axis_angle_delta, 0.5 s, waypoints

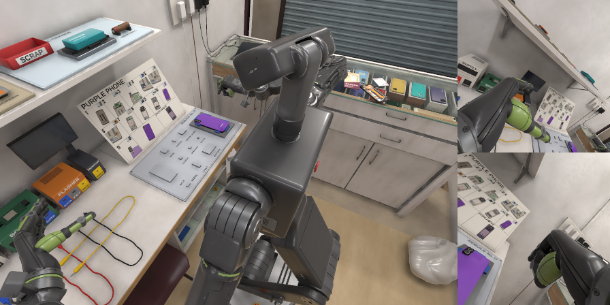R 445 -404 134, 69 -8 -72, 73 5 69, 0, tips 21 44 80, 18 48 125, 6 43 74, -10 40 66, -22 39 60. L 384 374 310, 30 -94 -18, -95 -28 -11, 96, tips 15 12 123, 21 -106 124, 4 -106 125, -13 -107 122, -28 -104 102. Base. Camera -57 413 773, 33 -58 -75, -88 -48 -1

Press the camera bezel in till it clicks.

right position: -1.3 -2.2 1.0; rotation: 0.16 -0.28 -0.95 20.1; thumb: 0.0 0.0 0.0; index: 0.0 0.0 0.0; middle: 0.0 0.1 0.0; ring: 0.0 0.0 0.1; little: 0.0 0.0 0.1
left position: 0.0 0.0 0.0; rotation: -0.43 0.90 0.06 0.1
base: 0.0 0.0 0.0
